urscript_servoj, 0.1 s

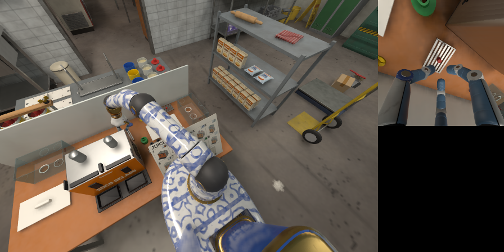R joints -16 72 14 53 -4 54 -74, 629 273 104, -2 17 -98, -10 98 17, 27, tips 0 -22 146, 18 11 146, -18 11 147. Torso joints 587. Base. Camera 2 116 878, 47 -27 -84, -49 -87 0
servoj([-0.2728, 1.2523, 0.2457, 0.9246, -0.0759, 0.9387, -1.2872])
rq_move(207)
set_thumb([0.000, -0.022, 0.146])
set_index([0.018, 0.011, 0.146])
set_middle([-0.018, 0.011, 0.147])
set_torso([0.587])
set_base([0.000, 0.000, 0.0000])

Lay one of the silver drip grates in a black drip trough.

servoj([-0.2745, 1.2566, 0.2442, 0.9309, -0.0780, 0.9235, -1.2858])
set_thumb([0.000, -0.021, 0.146])
set_index([0.019, 0.011, 0.146])
